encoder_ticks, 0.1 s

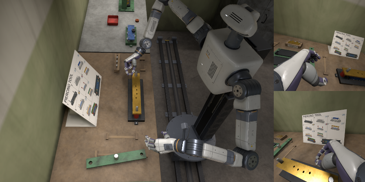R joints -51 119 12 120 142 18 15, 514 -244 172, 17 70 -69, 97 -24 0, 1, tips 15 36 124, 16 60 126, 6 45 62, -10 42 56, -22 42 51. L joints 8 45 4 116 74 -63 40, 520 248 228, 6 -76 -65, -100 -8 0, 70, tips 15 -4 124, 21 -90 125, 4 -90 126, -13 -89 122, -28 -92 108. Torso joints 733. Base. Camera 788 676 1219, -21 -58 -79, -96 28 4
1468,3402,2188,3413,3661,2253,2223,1,15,36,124,16,60,126,6,45,62,-10,42,56,-22,42,51,2142,2565,2095,3364,2893,1326,2502,70,15,-4,124,21,-90,125,4,-90,126,-13,-89,122,-28,-92,108,733,0,0,2048

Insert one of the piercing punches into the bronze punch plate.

1402,3483,2256,3414,3612,2267,2286,0,16,47,120,18,49,122,6,45,62,-10,42,56,-22,42,51,2140,2564,2096,3363,2893,1327,2501,70,15,-4,124,21,-90,125,4,-90,126,-13,-90,122,-28,-91,109,734,0,0,2048
